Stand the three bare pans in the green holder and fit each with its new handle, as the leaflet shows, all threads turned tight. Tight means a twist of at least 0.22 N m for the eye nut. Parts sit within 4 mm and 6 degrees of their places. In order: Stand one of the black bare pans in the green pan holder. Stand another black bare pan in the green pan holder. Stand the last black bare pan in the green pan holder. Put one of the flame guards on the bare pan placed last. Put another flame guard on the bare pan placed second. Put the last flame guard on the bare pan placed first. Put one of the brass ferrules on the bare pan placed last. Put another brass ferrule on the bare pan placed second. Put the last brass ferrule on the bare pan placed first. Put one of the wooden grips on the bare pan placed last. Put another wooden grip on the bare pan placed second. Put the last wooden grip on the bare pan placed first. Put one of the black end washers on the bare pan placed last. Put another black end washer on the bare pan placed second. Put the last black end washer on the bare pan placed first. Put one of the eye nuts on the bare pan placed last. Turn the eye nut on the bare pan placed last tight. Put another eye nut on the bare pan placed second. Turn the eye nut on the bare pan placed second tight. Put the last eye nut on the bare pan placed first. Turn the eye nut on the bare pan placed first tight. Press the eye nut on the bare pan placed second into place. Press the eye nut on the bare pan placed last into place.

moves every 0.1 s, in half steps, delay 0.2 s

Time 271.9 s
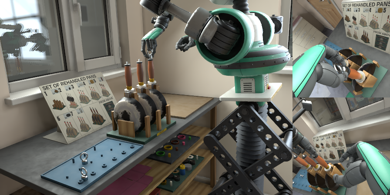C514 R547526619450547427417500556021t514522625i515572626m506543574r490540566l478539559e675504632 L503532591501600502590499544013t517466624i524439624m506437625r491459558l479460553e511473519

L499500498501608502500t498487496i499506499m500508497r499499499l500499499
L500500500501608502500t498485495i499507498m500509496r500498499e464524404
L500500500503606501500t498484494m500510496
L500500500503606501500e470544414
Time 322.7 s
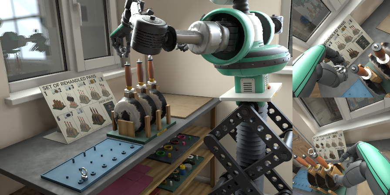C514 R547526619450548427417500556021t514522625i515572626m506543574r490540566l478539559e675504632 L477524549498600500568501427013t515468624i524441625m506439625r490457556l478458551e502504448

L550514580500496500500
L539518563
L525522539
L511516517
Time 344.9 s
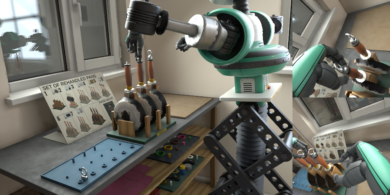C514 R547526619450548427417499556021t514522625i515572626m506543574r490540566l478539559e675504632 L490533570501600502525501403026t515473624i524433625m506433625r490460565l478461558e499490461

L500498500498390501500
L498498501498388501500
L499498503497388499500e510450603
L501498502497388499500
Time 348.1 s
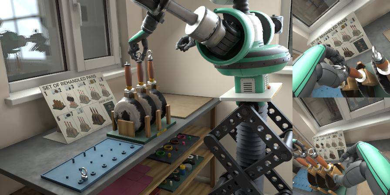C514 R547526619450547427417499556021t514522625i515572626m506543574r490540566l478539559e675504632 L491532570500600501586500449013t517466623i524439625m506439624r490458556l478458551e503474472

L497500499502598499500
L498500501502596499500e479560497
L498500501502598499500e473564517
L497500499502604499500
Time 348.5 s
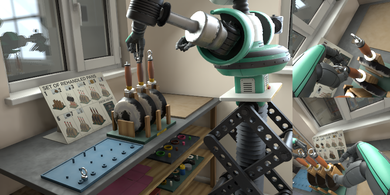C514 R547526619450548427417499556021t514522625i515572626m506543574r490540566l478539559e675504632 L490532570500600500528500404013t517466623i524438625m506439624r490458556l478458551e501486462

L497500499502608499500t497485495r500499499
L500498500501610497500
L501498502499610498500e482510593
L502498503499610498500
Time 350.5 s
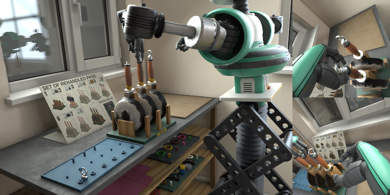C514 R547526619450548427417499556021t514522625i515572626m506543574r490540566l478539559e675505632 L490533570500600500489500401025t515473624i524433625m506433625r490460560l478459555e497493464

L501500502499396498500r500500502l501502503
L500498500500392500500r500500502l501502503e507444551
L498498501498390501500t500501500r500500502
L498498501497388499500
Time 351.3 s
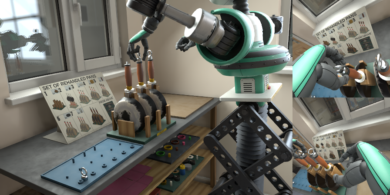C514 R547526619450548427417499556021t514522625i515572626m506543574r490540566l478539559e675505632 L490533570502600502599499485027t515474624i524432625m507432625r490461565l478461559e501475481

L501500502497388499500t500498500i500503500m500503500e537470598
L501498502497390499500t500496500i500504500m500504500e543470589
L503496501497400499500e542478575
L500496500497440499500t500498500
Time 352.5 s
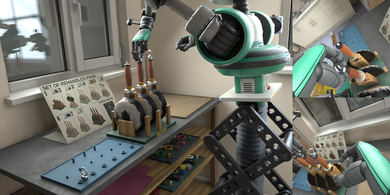C514 R547526619450548427417500556021t514522625i515572626m506543574r490540566l478539559e675504632 L490532571500600502544498590014t515467624i524439625m506437625r490460561l479461555e511467511

hold
L499500498500510500500t501485495m500509496r500499498l500499498
L499500498500548500500e503484475
L502500499500586500500t501484495i498507498l500499499
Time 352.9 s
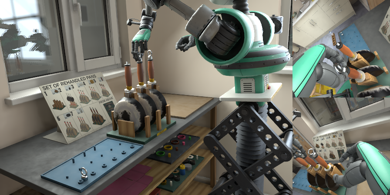C514 R547526619450548427417500556021t514522625i515572626m506543574r490540566l478539559e675504632 L490532571500600502544498590013t515467624i524440625m506438625r490460558l479460553e511467511

L502500499499606503500m500509497r499499499l500499499
L501500497501608502500t500484494i498508497e488490415
L499500498501608502500t499484494r500498499
L500500500501608502500e481514398
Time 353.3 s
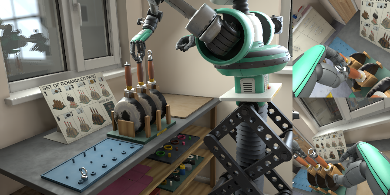C514 R547526619450547427417499556021t514522625i515572626m506543574r490540566l478539559e675505632 L490532571500600501583499556013t517467624i524439625m506438625r490459557l478459551e510464501

L500500500501610502500
L499500498501610502500e481542393
L499500498503608501500
L499500498503606501500
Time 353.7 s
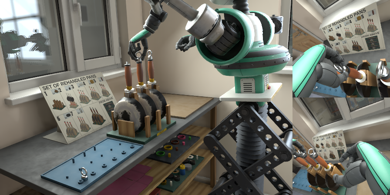C514 R547526619450547427417499556021t514522625i515572626m506543574r490540566l478539559e675505632 L490532571500600500598500480013t517467624i523440625m506439625r490457556l478458551e506467481

L499500498503602501500e488560434
L497500499503598501500
L498500501503596501500t497484494m500509496
L498500501502594499500e472574497
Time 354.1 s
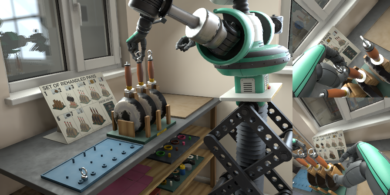C514 R547526619450548427417500556021t514522625i515572626m506543574r490540566l478539559e675504632 L490532570499600501556501417013t517467623i523440625m506439625r490457556l478458551e503478464

L497500499502596499500
L496502498500602500500
L497500499500608500500
L500500500499610498500
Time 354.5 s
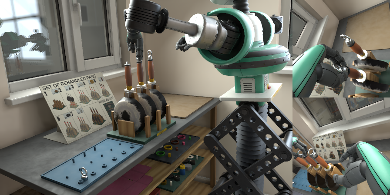C514 R547526619450548427417499556021t514522625i515572626m506543574r490540566l478539559e675504632 L490532570499600502491501400013t516467623i523440625m506439625r490457556l478458551e498491463

L501500502501610497500e479516592
L501500502499610498500
L501500502498610501500t499492497i500504499m500504498e495502610
L503500501498610501500t501500500i500500501m500501500
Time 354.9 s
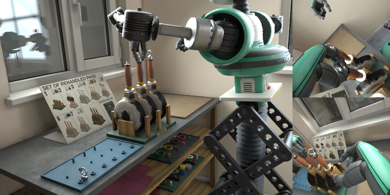C514 R547526619450548427417500556021t514522625i515572626m506543574r490540566l478539559e675504632 L490533570499600503423501436013t516467623i523440625m506439625r490457556l478458551e494497477

L503500501497586499500t500501500i500499500m500499500
L503500501497544499500t499501500i499498500m500498500
L500500500497490499500t499501500i500498499m500497500e501494494
L501500497499436498500t499502500i500497500m500497500
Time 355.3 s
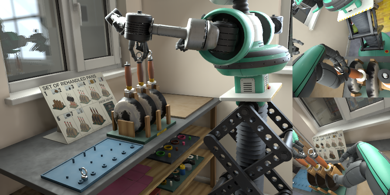C514 R547526619450548427417499556021t514522625i515572626m506543574r490540566l478539559e675504632 L490533570500600503400500504015t517469624i524439625m506439625r490457556l478458551e494498497

L499500496499404498500t500503500i500497500m500496500e494496406
L501500497501392497500t500502500m500498500
L500498500501390497500m500498500r500501502l500501501
L501498502501390497500t499501500i500499500r500501504l500501504e516486404
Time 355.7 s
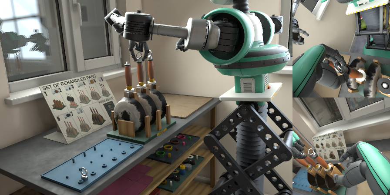C514 R547526619450548427417500556021t514522625i515572626m506543574r490540566l478539559e675504632 L490533570499600502404500471021t516471624i523435625m506434625r490457556l478458551e493497489

L503498501501392497500t499502500i500498500l501502504
L502498499502392496500r500501506l501501505
L502498499502394496500m501500500l500500502
L502498499501396497500r500501505l500500502e524462463
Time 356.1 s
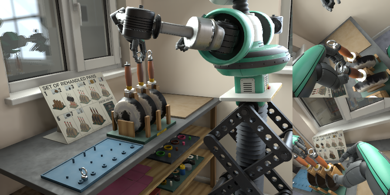C514 R547526619450548427417500556021t514522625i515572626m506543574r490540566l478539559e675505632 L490533570499600501453500412025t515473624i523434625m506433625r490458559l478460554e496494469

L501498502502400499500r500500502l500500502
L501498502502402499500r500500502
L501500502499400498500l500500502
L501500502499396498500e508442552
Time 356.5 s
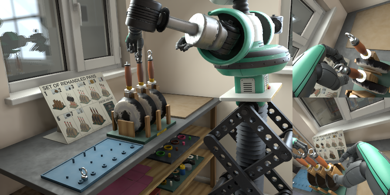C514 R547526619450548427417499556021t514522625i515572626m506543574r490540566l478539559e675504632 L490533570500600501525501403026t515474624i523433625m507433625r490460565l478460557e500488461

L499500503500392500500
L498498501498390501500
L500500500497390499500e510452601
L500498500497392499500
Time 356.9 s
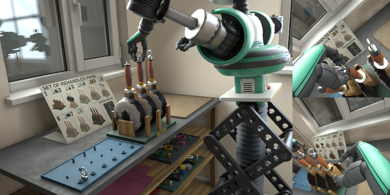C514 R547526619450548427417499556021t514522625i515572626m506543574r490540566l478539559e675504632 L490533570501600502584501445026t515474624i523433625m507433625r490459566l478461559e502478470

L500498500497392499500e517472606
L501500502498390497500
L501500502498390497500t500499500i500502500m500503500e522490596
L502502499496392498500t500497500i500504500m500504500e530488590
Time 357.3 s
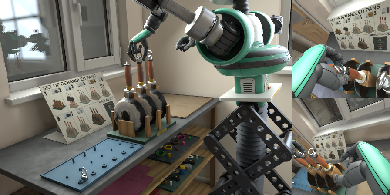C514 R547526619450548427417499556021t514522625i515572626m506543574r490540566l478539559e675505632 L490533570500600502598499520026t515474624i523433625m507433625r490459566l478461559e504470490

L502498499497402499500e537482576
L503498501499440498500t500501500i500499500m499500500
L501498502499478498500t500496499i500501499m500503499r500500499
Lt501489498i500505499m500506498r500500497l501500498
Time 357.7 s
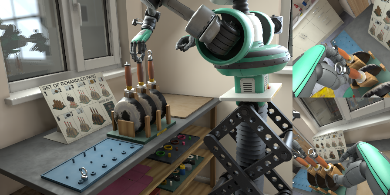C514 R547526619450548427417500556021t514522625i515572626m506543574r490540566l478539559e675504632 L490533570500600502557498582021t515472624i523436625m507436625r490459566l478461559e510467507

Lt501489498
Lt501487497i499506499m499507498r499500497l501500497
Lr499500497
Lt501486496i499507498m499509497r500500497l500500498
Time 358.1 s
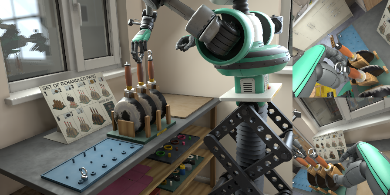C514 R547526619450548427417499556021t514522625i515572626m506543574r490540566l478539559e675505632 L490533570501600502548498587015t516468623i524437625m507438625r491459564l479460558e511467510

Li499508498r500500497l500500498
Lt502485495l500499498
Lt502484495i499508498m500509497r500499497l500499498
L499500498500510500500l500499498
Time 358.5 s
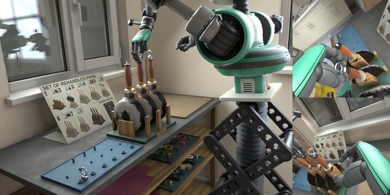C514 R547526619450548427417499556021t514522625i515572626m506543574r490540566l478539559e675505632 L490533570501600501549498587014t515467624i524438625m506439625r490460560l479460555e511467510

L499500498501548502500t502483494i499508497m500509496r500499498l500499498e502484470
L500500500501588502500i498508497r500499498l500499498
L502500499501606502500t500483494e490484423
L501500497503610501500
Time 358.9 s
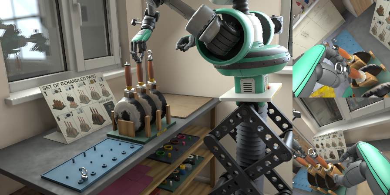C514 R547527619450547427417500556021t514522625i515572626m506543574r490540566l478539559e675505632 L490533570500600501567499574012t517467624i524439625m506440625r490459557l478459552e511466507

L499500498503610501500e482506399
L500500500501610502500
L500500500501610502500t497484494i499509497r499499500e482534395
L500502500503610501500
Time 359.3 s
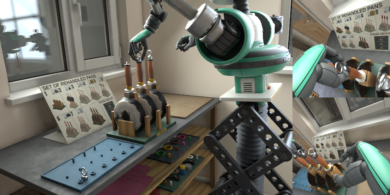C514 R547526619450548427417499556021t514522625i515572626m506543574r490540566l478539559e675504632 L490533570501600501600499503012t518467623i523439625m505440625r490458556l478458551e508465489

L500502500503610501500
L499502498503610501500e488562422
L499502498503604501500
L497502499503598501500
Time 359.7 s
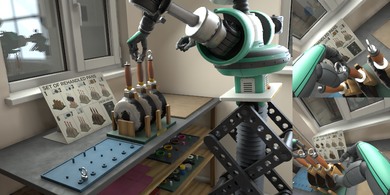C514 R547526619450548427417499556021t514522625i515572626m506543574r490540566l478539559e675504632 L491533570500600501572500430012t517467623i524439625m505440625r490457556l478458551e503474469

L498502501502598499500e474574489
L498502501502600499500e466588510
L497502499501602497500
L497502499501606497500t496484495
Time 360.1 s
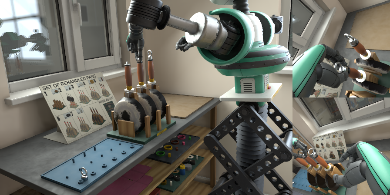C514 R547526619450548427417499556021t514522625i515572626m506543574r490540566l478539559e675505632 L491533570499600501507501400012t517467623i524439625m505440625r490457556l478458551e500487462

L500502500501610497500
L501502502502612499500t496485495i498508498m500507497e480514590
L501502502500612500500t499493498i499504499m500504499
L501502502500612500500t501500500i501500500m500499500
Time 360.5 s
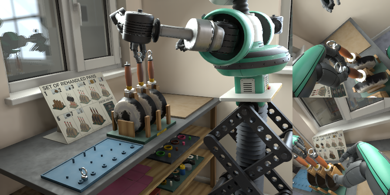C514 R547526619450548427417499556021t514522625i515572626m506543574r490540566l478539559e675505632 L490533570500600502436501424012t516467624i524439625m505440625r490457556l478458551e494498471

L503502501499584498500t501501500i500499500
L503502501496540498500t500502499i500499499m500497500
L502500499497482499500t499501499i499499499m500497500e500494488
L501500497497430499500t499502500i500497500m500496501
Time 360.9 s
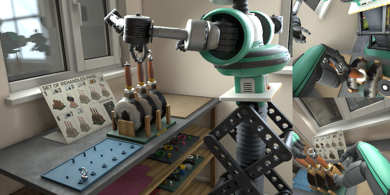C514 R547527619450548427417500556021t514522625i515572626m506543574r490540566l478539559e675504632 L490533571501600503402501480016t517469624i524437625m505439625r490457556l478458551e493500491

L499498496499400498500t500502500m500496501e503494405
L501498497498390497500i500499500m500497500
L502498499501388497500t499502500i500499500m500497500r500500503l500501503
L503498501501388497500m501498500r500501504e523478418
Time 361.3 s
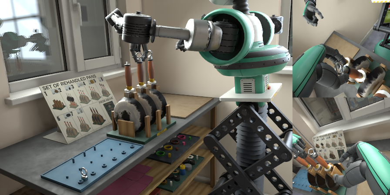C514 R547526619450548427417500556021t514522625i515572626m506543574r490540566l478539559e675505632 L490533570500600501424501435022t517471624i524434625m505435625r490457556l478458551e493499481

L502498499501390497500t499502501i500498501r501503505l501502506
L502498499501394497500t499501501r500502505l501501503
L503500501502396499500m500499500r500501505l500500503
L501498502500398500500t499500500r500499503l500500502e513456498
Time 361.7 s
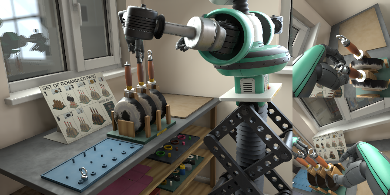C514 R547526619450548427417499556021t514522625i515572626m506543574r490540566l478539559e675505632 L490533570501600501493501400026t516474624i524433625m506433625r490460561l478460556e497495464

L499498503499396498500r500500502
L499498503499392498500
L501500502500390500500r500500501l501500501e501448568
L500498500498388501500
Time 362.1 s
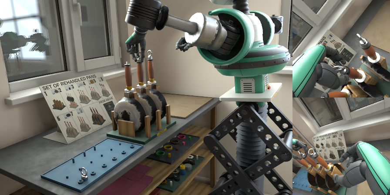C514 R547526619450548427417499556021t514522625i515572626m506543574r490540566l478539559e675504632 L490533570502600501562500421027t515474624i524432626m506432625r490460565l478460558e499487463

L498498501497388499500e506452601
L498498501497388499500l500501501
L501500502497386499500e515470607
L503500501497386499500e523472605
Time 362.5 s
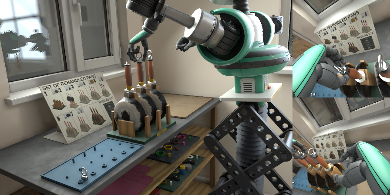C514 R547526619450548427417499556021t514522625i515572626m506543574r490540566l478539559e675504632 L490533570501600502599499489027t515474624i524432626m506432625r490460566l479460559e500477479

L503500501497388499500e540460598
L500498500496388498500e551458593
L500496500497388499500e540480584
L501496502497388499500
